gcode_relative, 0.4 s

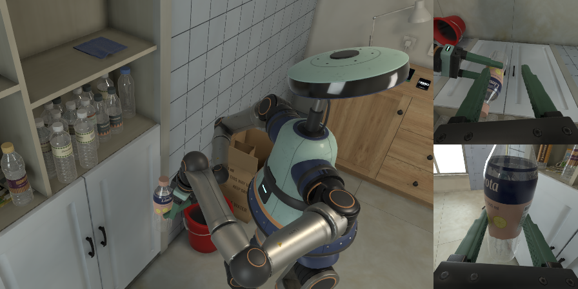R 454 -66 32, 90 37 -22, 37 -93 -1, 53. L 418 29 133, 12 -27 -96, 61 78 -14, 52. Camera 552 811 988, -22 -76 -61, -97 22 9

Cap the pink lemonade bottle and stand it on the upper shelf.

T1 G91 G1 X25.6 Y-42.4 Z77.0 A-0.4 B0.1 C-7.4 S43.6
T2 G91 G1 X-17.1 Y71.0 Z-16.1 A-13.9 B-6.3 C0.5 S52.2
